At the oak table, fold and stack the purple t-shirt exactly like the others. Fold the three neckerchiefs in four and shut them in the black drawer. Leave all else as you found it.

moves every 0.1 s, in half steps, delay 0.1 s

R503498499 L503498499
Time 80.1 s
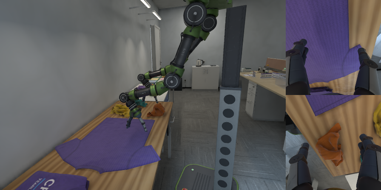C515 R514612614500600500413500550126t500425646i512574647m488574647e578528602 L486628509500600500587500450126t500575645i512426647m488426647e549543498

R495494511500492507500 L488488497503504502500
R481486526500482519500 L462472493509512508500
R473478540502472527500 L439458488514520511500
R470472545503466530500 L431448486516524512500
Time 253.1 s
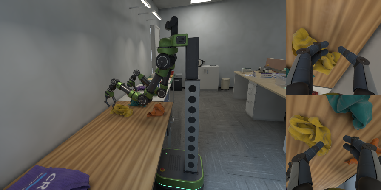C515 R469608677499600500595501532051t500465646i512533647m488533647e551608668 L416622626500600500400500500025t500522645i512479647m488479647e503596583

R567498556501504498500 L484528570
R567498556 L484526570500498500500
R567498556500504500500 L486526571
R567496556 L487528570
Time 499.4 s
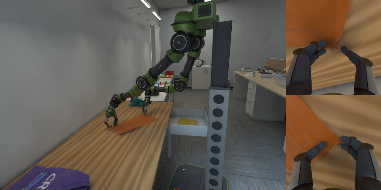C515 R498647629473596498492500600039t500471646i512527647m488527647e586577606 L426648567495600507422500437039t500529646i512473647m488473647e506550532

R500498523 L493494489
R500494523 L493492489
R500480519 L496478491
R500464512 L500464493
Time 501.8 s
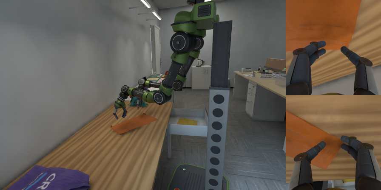C515 R484628621488599505528499596039t500471646i512527647m488527646e577573604 L451628565493600507416498446038t500528646i512473647m488473647e538575515

R457488452494526494500 L577490498498504499500
R455490451494526494500 L577490498498504499500
R455490448495528492500 L577492498498504496500
R453492447495528492500 L578492496498506496500
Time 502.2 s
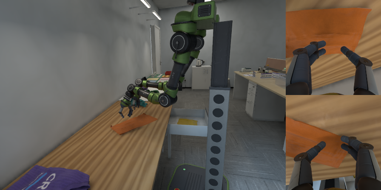C515 R477626613493600503543500591039t500471646i512527647m488527646e571571603 L464626564494600507415498448038t500528646i512473647m488473647e546579510

R451492446495528492500 L579492497
R450494443493526493500 L579494497498504499500
R449494442494526494500 L579496497498504499500
R448496439494526494500 L580498496498506499500
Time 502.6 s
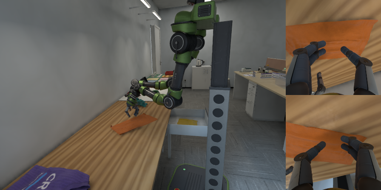C515 R468626604498600501557500582039t500471646i512527647m488527646e563567600 L477625564495600505413499450038t500528646i512473647m488473647e554581505

R456496449496522495500 L568498497
R473496467498514496500 L543498499498502499500
R490496486498506499500
hold
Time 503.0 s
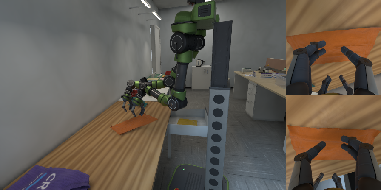C515 R462625596502600499566500575039t500471646i512527647m488527646e558563598 L487625563496600505412498452038t500528646i512473647m488473647e558582501

R502498501
hold
hold
hold
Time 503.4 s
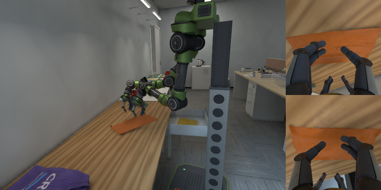C515 R461625596501600498566500575039t500471646i512527647m488527646e558563598 L487625564496600504412499452038t500528646i512473647m488473647e558582502

hold
L500500500
hold
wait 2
R503516499 L503516499
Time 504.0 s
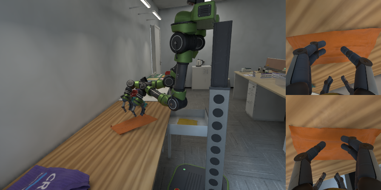C515 R461625596501600498566500575039t500471646i512527647m488527646e558563598 L487625564496600504412499452038t500528646i512473647m488473647e557581502

R506532499 L504534498
R507546500 L506546499
R506550499 L504550498
R506550499498500499500 L504550498
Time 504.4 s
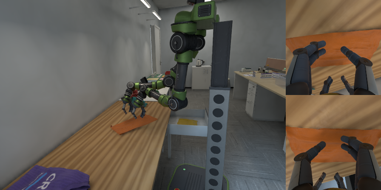C515 R462632596501600498566500575039t500471646i512527647m488527646e558563598 L488632563496600504412499452038t500528646i512473647m488473647e558582501

R506550499 L504550498501500498500
R507550500 L504550498
R507550500 L504550498
R507550500 L506550499
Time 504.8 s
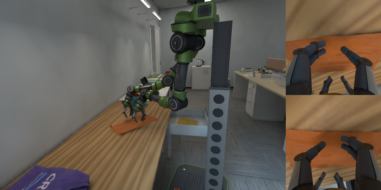C515 R463641596502600498566500575039t500471646i512527647m488527646e556561599 L488641563497600504412499452038t500528646i512473647m488473647e558582501

R506546499 L506546499
R504532500 L503532499
L503516499
hold
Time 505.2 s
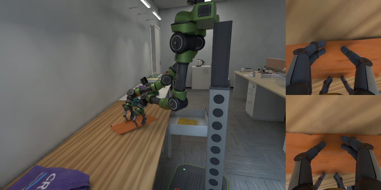C515 R463647596502600498566500575039t500471646i512527647m488527646e553559599 L488647563497600505412500452038t500528646i512473647m488473647e558582501

R503498499
hold
hold
hold
hold
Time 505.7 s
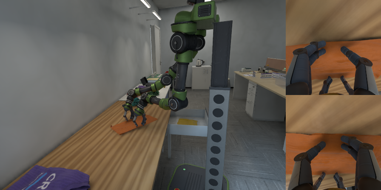C515 R463647596502600498566501575039t500471646i512527647m488527646e553560599 L488647563497600505412499452038t500528646i512473647m488473647e558582501

R503502499 L500502500
R503504499 L500504500
R503508499 L500508500
R503508499 L503508499
R503510499 L503508499
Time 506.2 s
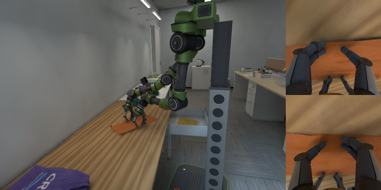C515 R463649596502600498566501575039t500471646i512527647m488527646e553559599 L488649563497600505412499452038t500528646i512473647m488473647e558582501

R503510499 L503508499
L501508498
L500510500
R503508499498500499500
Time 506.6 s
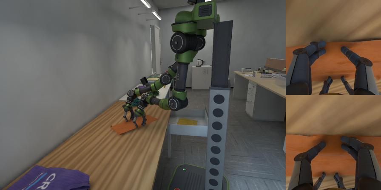C515 R463649596502600498566500575038t500471646i512527646m488527646e551558599 L488649563497600505412500452038t500528646i512473646m488473647e558581501

Ri500501501 L501508498
hold
Rt500501500 Lt500501500i500499501
hold
R506506499
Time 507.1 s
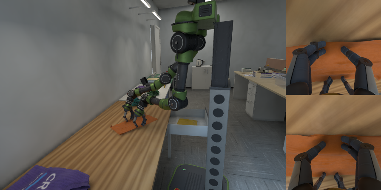C515 R463649596502600498566500575038t500472646i512527646m488527646e551557599 L488649563497600505412500452038t500528645i512473646m488473646e558582501

Li500499502
hold
hold
Rt500505500i500496501m500495500 L501506498t500495500i500504501m500505500
hold
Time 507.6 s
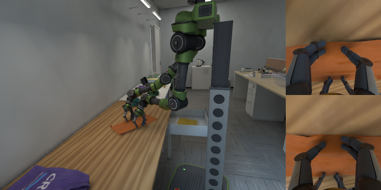C515 R463649596502600498566500575038t500472646i512527646m488527646e551557599 L488649563497600505412500452038t500528645i512473646m488473647e558582501

R504508500t500505500 Lt500495500i500505500m500505500
Rt500505500i500496500m500495500 Lt500495500i500505500m500505500
R504506498t500505500i500496500 Lt500495500m500505500
Rt500505500m500495500 Lt500495500i500504500m500505500
